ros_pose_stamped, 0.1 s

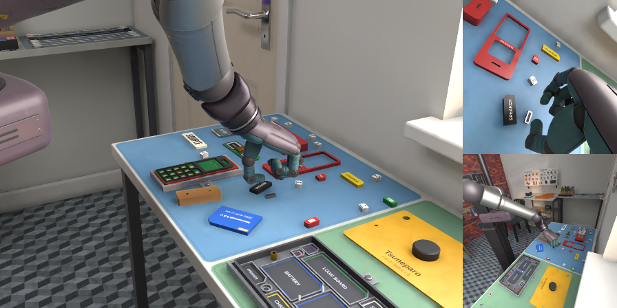R 445 -257 28, 0 0 -100, 79 -61 0, 13, tips 18 28 107, 18 66 108, 6 44 74, -10 41 66, -22 39 60. Base. Camera -260 -647 450, 76 51 -41, 56 -83 0
pose: {position: {x: 0.4448, y: -0.2566, z: 0.0279}, orientation: {x: 0.899, y: 0.439, z: 0.000, w: 0.001}}
gripper: {position: 0.0125}
thumb: {thumb_x: 0.0179, thumb_y: 0.0275, thumb_z: 0.1067}
index: {index_x: 0.0177, index_y: 0.0665, index_z: 0.1075}
middle: {middle_x: 0.0064, middle_y: 0.0436, middle_z: 0.0738}
ring: {ring_x: -0.0101, ring_y: 0.0406, ring_z: 0.0663}
little: {little_x: -0.0216, little_y: 0.0389, little_z: 0.0596}
base: {forward: 0.0000, left: 0.0000, turn_left: 0.000}

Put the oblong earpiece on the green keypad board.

pose: {position: {x: 0.4447, y: -0.2566, z: 0.0225}, orientation: {x: 0.898, y: 0.439, z: 0.000, w: 0.001}}
gripper: {position: 0.0123}
thumb: {thumb_x: 0.0179, thumb_y: 0.0282, thumb_z: 0.1067}
middle: {middle_x: 0.0064, middle_y: 0.0437, middle_z: 0.0740}
ring: {ring_x: -0.0101, ring_y: 0.0406, ring_z: 0.0664}
little: {little_x: -0.0207, little_y: 0.0391, little_z: 0.0593}
base: {forward: -0.0002, left: -0.0001, turn_left: 0.000}
